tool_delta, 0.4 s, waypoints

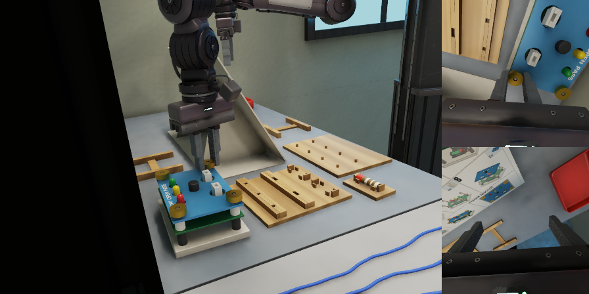R 15 110 1054, 0 100 0, 11 0 99, 110. L -48 244 572, 0 100 0, -83 0 -56, 23. Base. Camera 322, -3 36 93, 100 9 0

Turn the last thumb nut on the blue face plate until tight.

R500500500 L502500499500500572515 B500500500
